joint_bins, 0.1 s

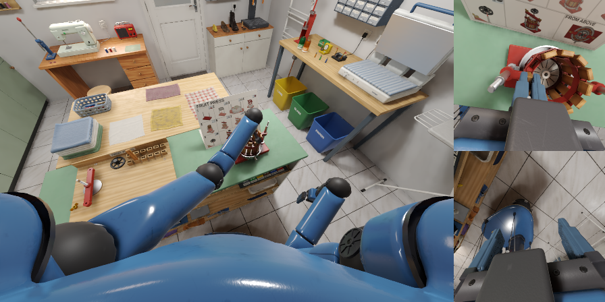R joints 40 -9 121 0 -112 -20, 300 -400 950, 0 0 -100, -34 -94 0, 94. L joints -33 44 57 -16 -90 56, 653 -80 1038, 31 13 -94, 42 -91 1, 9. Torso joints 790. Base. Camera 101 0 1704, 56 1 -83, 1 -100 0

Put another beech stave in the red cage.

128 128 128 128 128 128 255 128 127 126 127 131 129 0 128 128 128 128
